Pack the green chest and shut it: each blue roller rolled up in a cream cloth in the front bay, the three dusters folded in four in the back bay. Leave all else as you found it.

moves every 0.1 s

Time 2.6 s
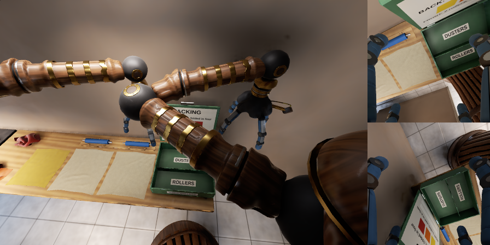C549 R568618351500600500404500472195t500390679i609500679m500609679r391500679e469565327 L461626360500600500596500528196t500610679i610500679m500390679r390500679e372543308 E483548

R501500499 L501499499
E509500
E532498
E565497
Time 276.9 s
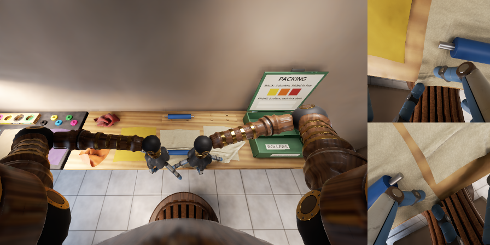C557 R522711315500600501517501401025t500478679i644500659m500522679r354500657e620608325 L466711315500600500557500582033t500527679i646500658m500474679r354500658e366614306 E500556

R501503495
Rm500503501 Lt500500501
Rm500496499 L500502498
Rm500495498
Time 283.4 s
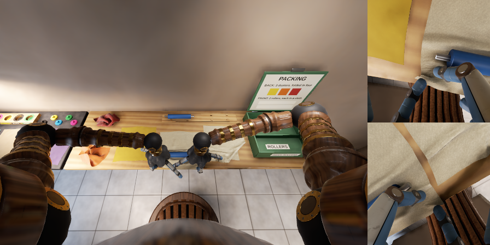C557 R522711317500600497517497401029t500479678i646500658m499528681r355500658e619606327 L466710317499600498556502583016t500526679i646500658m509491669r354500658e367613310 E500556

R501501503m503479489 L500502502m492485509
Rt500496502m503478489 L500502503499500500500m492484509
Rm503477488 Lm495490505
Rm503476488
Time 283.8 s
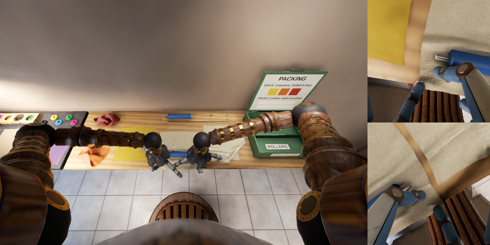C557 R522710317500600497517497401029t500478679i646500658m500527681r355500658e619606327 L466710318500600498556502583031t500526679i646500658m501476678r354500658e367613310 E500556

Rt500496502m503476487
Rm503475486 Lm500499500
Rt500495502 Lt500506502m500499500
R501500502502500500500m503475485 L500500500500500500500
R501498500503500500500t500493502 L500498499501500500500t500507502m500498500
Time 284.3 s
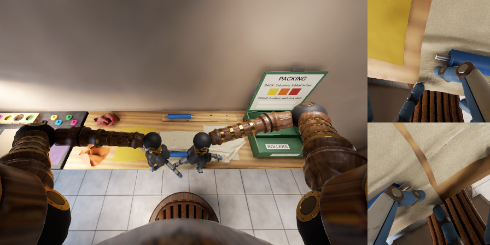C557 R522710317500600498517498401030t500477679i646500658m500526681r355500658e619606327 L466710318500600499557501582035t500528680i646500658m500474679r354500658e366613309 E500556

R500497498503500501500m503475485 L501497496502500500500t500505501
R500497493503500501500t500497500m500503500 L501496495502500499500t500504500m500497500
R500498490504500500500t500500499m498519510 L501498492503500498500t500499499
R499499489505499500500t500502499m498521511 L501500489503500498500t500498498m500497500
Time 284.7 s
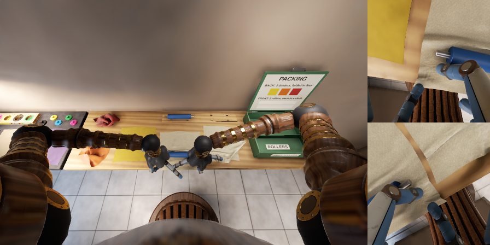C557 R522709314499600503516503401021t500472680i646500658m502512672r355500658e620607325 L466709315502600502557497582043t500534680i646500658m500471679r354500658e365613307 E500556

R499501489505499501500t500499499m498517507 L501501488504500498500t500498499m500497500
R499501490504500501500t500499499m499508503 L502501488504500497500t500500499m500497500
R500501493504500501500t500496499m500508501 L502501489504500497500t500502500m500497500
R499502494505500501500t500498500m500503500 L502502491504500497500
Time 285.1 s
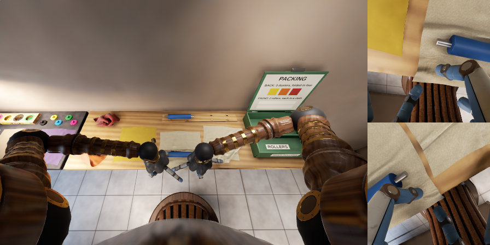C557 R521710311498600510517510402038t500471679i646500658m500528679r355500658e620609324 L467710311506600508556490582045t500532679i646500658m500468679r354500658e363614303 E500556

R498502496505500501500t500496500m500505500 L501503494504500497500t500503500m500497500
R499502497506500501500 L501503496504500497500
R499503498506500501500t500496500m500504500 L501503497505500497500t500502500m500498500
R499504498506500501500e496504499 L501504497505500497500t500502500m500498500
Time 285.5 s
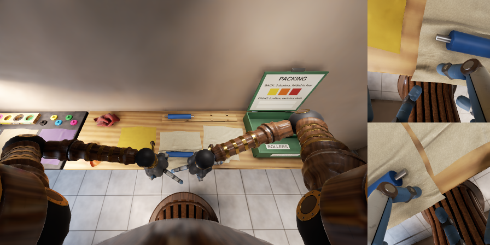C557 R521711311497598518516518403047t500467679i646500658m500533679r355500658e619612323 L468711310510598515556482581051t500535679i646500658m500465679r354500658e360616298 E500556

R499505498506500501500t500497500m500503500 L501504497505500497500m500498500
R499504498506500501500t500497500m500503500 L502504498505500497500t500502500m500497500
R500504498505500501500m500503500 L501504498505500497500m500498500
R501502499505500501500 L501502499504500497500
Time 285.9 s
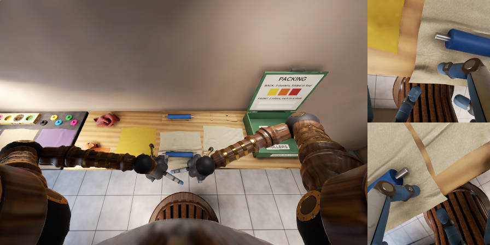C557 R520713311495596526516526405054t500463679i646500658m500536679r355500658e618615322 L468713310515596522555474580055t500537679i646500658m500463679r354500658e358618293 E500556

R501501499t500499500 L500501499502500498500
R500500499502500500500 L500500499501500499500
hold
hold
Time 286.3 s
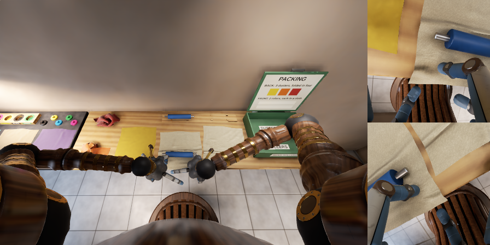C557 R520714311495596529516530406055t500462679i646500658m500537679r355500658e618616321 L468713310517596524554471579056t500537679i646500658m500462679r354500658e357618291 E500556

R500500501m500499500 L500500501
R500499503m500499500 L500500504
R501499506t500503499i499500501m500495498r501500500 L500499506
R501499507t500502500i501500500m500499500r499500499 L501499506
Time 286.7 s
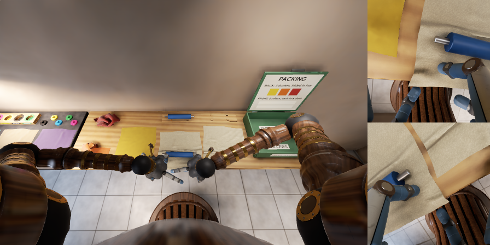C557 R520714312495595529516530406054t500463679i646500658m500536678r355500659e618616322 L468714312517596524554471579056t500537679i646500658m500462679r354500658e357617292 E500556

R501500506t500503499i499500501m500496499r499500499 L501499506
R501500505501500500500t500500501i500500499m500501501 L501499506
R501499504t500503499i499500501m500495498r498500498 L500499505
R501499503t500508497i497500502m500488495r502500502 L500499503499500501500
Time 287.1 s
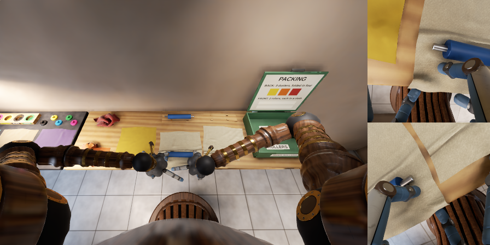C557 R520713315495595530516530406049t500465678i643500661m500534678r357500660e618615322 L468713314517596524554471579056t500537679i646500658m500462679r354500658e357616293 E500556

R500499502498500500500t500500501i505500496m500502501r496500497 L500498501498500502500
R500498502496500500500t500497501i503500497r496500497 L501498500497500502500
R500497502495500499500t500499500i502500498m500496499r497500497 L501498500496500503500
R500497501494500499500t500499500i501500499m500499500r499500498 L501498500495500503500t500499500
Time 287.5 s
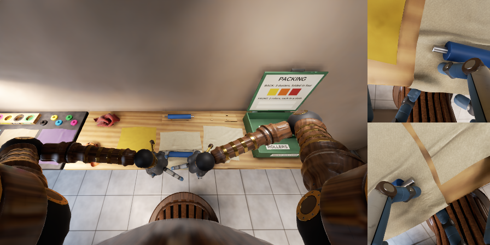C557 R520713316496597525516525405050t500466678i645500658m500536679r355500659e619613323 L468713315513597519555476580056t500537679i646500658m500462679r354500658e359616297 E500556

R500497500494500499500r499500499 L501497501495500503500t500496498i498500502m500505498r502500502
R501497501495500499500t500500501 L501497500496500503500t500498500i501500500m500502500r499500500
R501497500495500499500t500504499i499500501m500491497r501500501 L501497500496500503500t500497499i499500501m500505498r501500501
R500497500494500499500t500501501i501500500m500497500r500500501 L501497500496500503500t500493498i496500504m501511496r505500504
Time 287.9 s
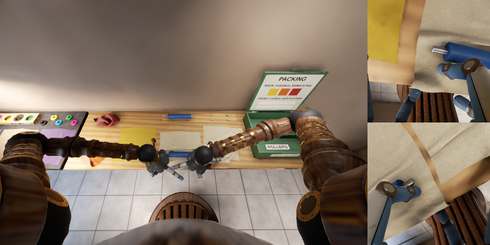C557 R520712316497599517517517403047t500467678i645500658m500534679r354500658e619610324 L468712315509599513556485582051t500535678i646500658m500464678r354500658e362615302 E500556

R500498501494500499500t500502499i499500501m500495498r501500501 L501497501496500503500t500488495i492500507m500519492r508500507
R500498502495500499500t500503499i495500504m500494498r505500505 L501498501496500503500t500493497i491500507m500511496r508500506
R500498501495500499500t500500501i500500499m501500500r501500500 L500498502496500503500t500496499i492500506m501511496r505500504
R500498501495500499500t500501500i503500497m501498500r498500498 L500498503496500503500t500509504i507500494m502495502r491500492
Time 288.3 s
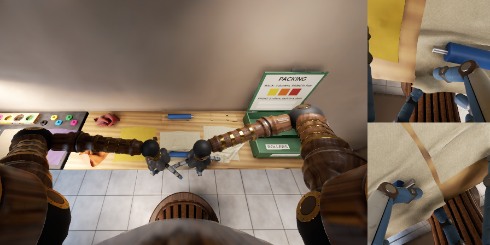C557 R520711316499600508517508402040t500470678i639500664m499530677r358500661e618608326 L468711315505600506556493582035t500525675i636500666m497471676r365500667e365614306 E500556

R500498501496500500500t500504499i504500497m501494498r500500499e499493505 L500498503497500502500t500504503i509500493m503501500r491500493
R501498501497500500500t500506497i501500499m500491496r506500505 L500498503498500502500t500497499i502500498m503509496r496500497
R501499502497500500500t500504498i499500500m500493497r507500506 L499498501498500502500t500487494i496500503m501519491r503500502
R500499501497500500500 L499498501498500502500t500487494i492500506m500519491r509500507
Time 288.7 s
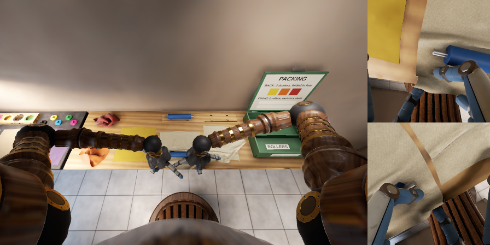C557 R520710317499600503517503401030t500474676i640500662m500523675r361500663e618605327 L468710316501600502556498583027t500524675i640500663m500478673r359500662e367613308 E500556

R500499501497500499500t500502500i496500503m500498500r505500503 L500499501t500505504i506500495m500493505r495500495
R501499501498500499500i494500504m500497499r504500502 L500499501498500501500t500506504i506500495m500492506r491500492
Rt500503499i494500504m500496499r504500503 Lt500509505i508500493m500486508r488500490
Rt500504498i495500504m500495498r503500502 Lt500504502r490500491
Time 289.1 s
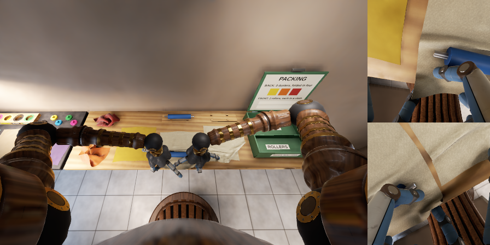C557 R521710317500600500517500401026t500475676i634500666m500521674r366500666e618605328 L468710316500600499556501583031t500526677i644500659m500476676r361500663e368613310 E500556

Rt500505498i496500503m500495498r503500503
Rt500505498i495500504m500495498r505500503 Lr495500496
R500499499t500502500i492500505m500499500r508500505 Lr497500497
Rt500500501i492500505m500501502 Lr496500497
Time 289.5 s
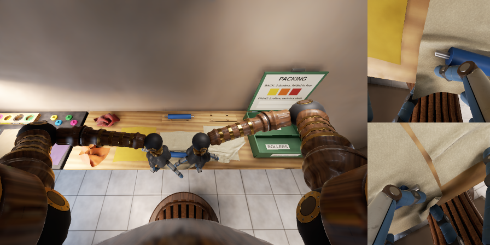C557 R520710317500600500517500401017t500479675i629500670m500516673r372500671e618605328 L468710317500600499556501583038t500529679i646500657m500472678r355500659e368613310 E500556

Rt500499502i493500504m500503503r508500505 Lr499500499
Rt500498501m500504502r506500503
Rt500499501i499500500m500503502r502500501
Rt500499501i503500498m500503502r496500498 Lr498500498
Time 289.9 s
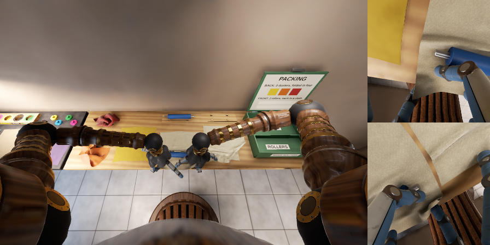C557 R520710317500600500517500401022t500478676i622500674m500520675r379500675e618605328 L468710317500600499556501583038t500529679i646500657m500472678r356500660e368613310 E500556

Ri506500496r493500496
Ri506500496r493500496
Ri506500497r494500496 Lr498500498
Ri504500498m500499500 Lt500499500m500501500
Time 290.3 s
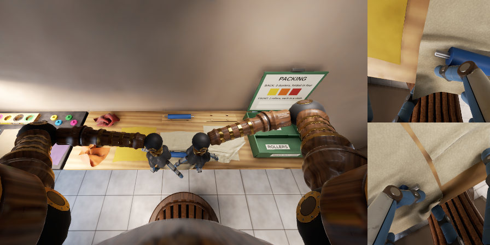C557 R520710317500600500517500401024t500478677i629500670m500521677r371500671e618605328 L468710317500600499556501583038t500529679i646500657m500472678r356500660e368613310 E500556

R501500499 L500500500t500494498i497500503m500508497r500500499
Rt500503499i499500500m500495498 Lt500498500i501500500m500502500r497500497
Rt500507497i496500502m500490495r504500503 L500499501t500496501m500503501
Rt500507497i493500504m500490495r508500505 L500499501t500497501i501500499m500501502
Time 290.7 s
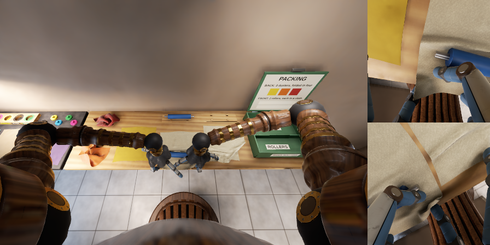C557 R521710317500600500517500401017t500480676i629500670m500517675r370500669e618605328 L468710317500600499556501583031t500526679i646500657m500475678r358500661e368613310 E500556

R501500500i492500505m500494497r508500505 L500500501t500496500m500503501r496500496
Rt500500501i491500505m500500501r506500503 L500500501t500494500m500505500
Rt500497504i521500485m500507506r479500484 L500499501501500500500m500506500
R500500499t500497504m500506506 Lt500495500m500506500
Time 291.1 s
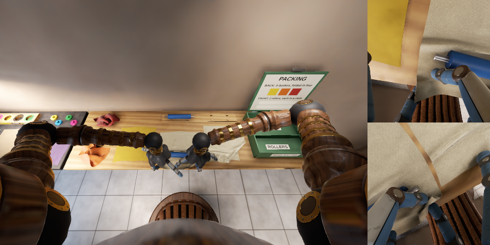C557 R521710318500600500517500401011t500483676i625500673m500514675r374500672e618604328 L468710318500600499556501583021t500519679i644500660m500479679r359500662e368612310 E500556

R500501499t500500503m500503504 L500500500t500495500m500506500
Rt500503501m500498501 L500500501t500495500m500506500
Rt500504500m500496500 Lt500495497i502500498m500508496r496500496
R501500499t500505500m500495500 Lt500488493i498500501m500518489r499500499
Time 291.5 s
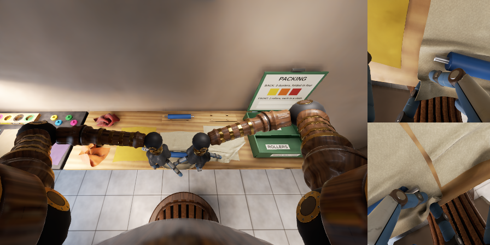C557 R521711318500600500517500401011t500485679i645500658m500516679r355500658e618605328 L467710319500600500556500583007t500513679i643500660m500486679r359500662e368612310 E500556

Rt500505500m500495500 Lt500483489i495500504m500525483r503500502
Rt500504500m500495500 Li492500506r506500504
Rt500505500m500495500 Lt500499500i506500494m500503499r493500494
Rt500505500m500495500 Lt500494496i506500495m500512493r493500494
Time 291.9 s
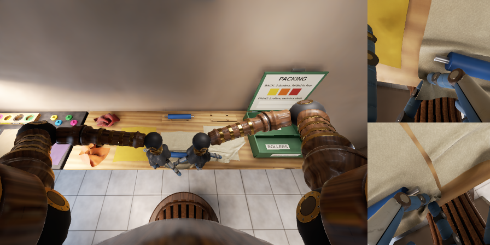C557 R521711318500600500517500401002t500489679i646500658m500511679r355500657e618604328 L467710318500600500556500583000t500510676i633500668m500491676r367500669e368612310 E500556

Rt500505500m500493502 Lt500487492i504500497m500520486r496500497
Rt500501499m500493501 L500500500i498500501r503500502
Rt500508496m500491496 Li496500503m500520486r504500503
Rt500517491i495500505m500482488r502500502 Li497500502r503500502
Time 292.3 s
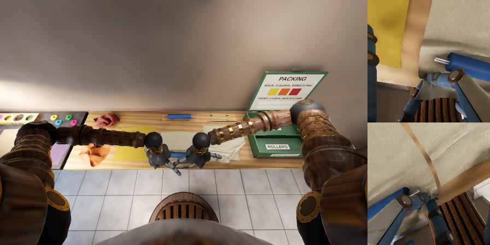C557 R521710318500600500517500401000t500488681i646500658m500506682r355500657e618604328 L467711319500600500556500583000t500509676i631500670m500491676r369500669e368612310 E500556

R501503500501500500500t500524486i492500506m500473480r505500504 Li499500501r501500501
Rt500524486i492500506m500469478r507500506 Lr501500500
Rt500523486i492500506r508500506
Ri492500506r508500506
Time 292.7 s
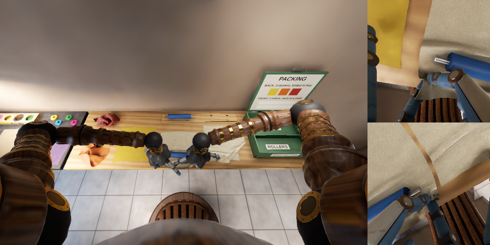C557 R521710318500600500517500401000t500491681i637500665m500508682r361500663e618604328 L467710319500600500556500583000t500509676i629500671m500491676r372500671e368612310 E500556

R501502499i492500505r508500506 L501498499r505500503
R501499500i492500505r508500505 L501496499i499500500r507500504
R501496500i492500505r508500505 L500494500r507500504
R500493500i492500505r508500505 L500492500i499500501
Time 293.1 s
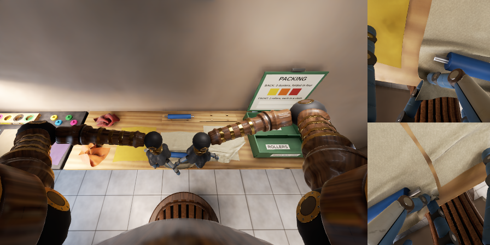C557 R521709318500600500517500401000t500491680i627500671m500508682r371500669e618604328 L467709319500600500556500583000t500509676i628500671m500491676r377500674e367612311 E500556

R500492500i491500505r507500504 L500492499i495500503r503500501
R500492500r507500504 L500492499r503500501
R500493500i495500502r507500504 L500493500i498500501r503500501
R500494500i496500502r506500503 L501494500i499500501r504500502
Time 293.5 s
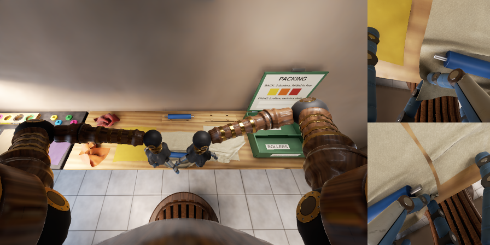C557 R521706318500600500517500401000t500491680i619500676m500508682r379500674e619602329 L467706319500600500556500583000t500509676i624500674m500491676r381500676e367610311 E500556

R500496500r506500503 Li498500501
Li499500500
R501499499 L500499499i502500498
Li500500499
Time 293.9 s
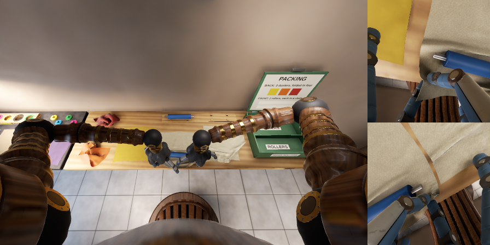C557 R521705319500600500517500401000t500491680i616500677m500508682r384500677e619602329 L468705319500600500556500583000t500509676i623500674m500491676r384500677e367610311 E500556

Li496500502
Li494500503
Li494500503
R500497500499500500500 L500499500
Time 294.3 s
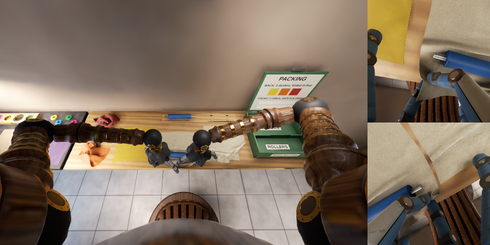C557 R521705319500600500517500401000t500491680i616500677m500508682r385500677e619602329 L467705319500600500556500583000t500509676i619500676m500491676r384500677e367610311 E500556

R500493503498500500500 L500496502498500500500i497500501
R500489505497500500500 L500494505497500500500i498500501
R501488507497500500500 L500494507497500500500
R501489508497500500500 L500494507497500500500
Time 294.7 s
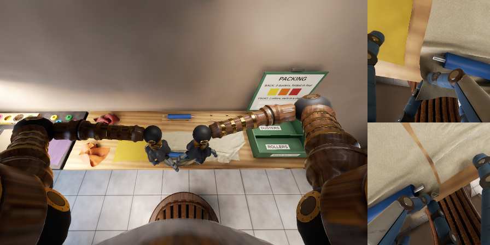C557 R521701321500600497517497402000t500491680i616500677m500508682r385500677e619598330 L467703321500600496556503583000t500509676i616500677m500491676r384500677e367608313 E500556

R501491508497500500500 L500495506497500500500
R501494509496500500500 L500497506496500500500
R501497509495500500500 L500498507495500500500
R500498509495500500500 L500499508495500500500
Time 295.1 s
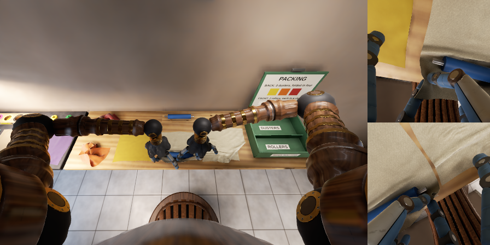C557 R521699325500600490517490402000t500491680i616500677m500508682r385500677e620595331 L467702324500599490556509582000t500509676i616500677m500491676r384500677e368606315 E500556

R500499510495500500500 L500499508495500500500
R501499510494500500500 L499499507494500500500
R501499510494500500500 L499499507494500500500
R500499509495501500500 L500499508495500500500
